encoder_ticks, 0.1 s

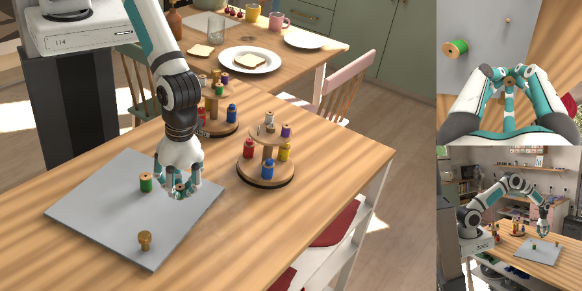R joints -6 54 77 0 49 21, 699 71 92, 0 0 -100, 97 -25 0, 18, tips 0 -17 146, 16 -5 146, 10 14 146, -10 14 147, -17 -6 146. Torso joints 724. Base. Camera 1370 -234 754, -69 41 -59, 48 88 5
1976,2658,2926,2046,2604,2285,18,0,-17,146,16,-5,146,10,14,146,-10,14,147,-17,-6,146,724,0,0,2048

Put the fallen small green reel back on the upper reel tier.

1931,2620,2941,2046,2627,2251,3,0,-6,141,2,0,138,1,2,138,0,0,137,-3,-1,138,724,0,0,2048
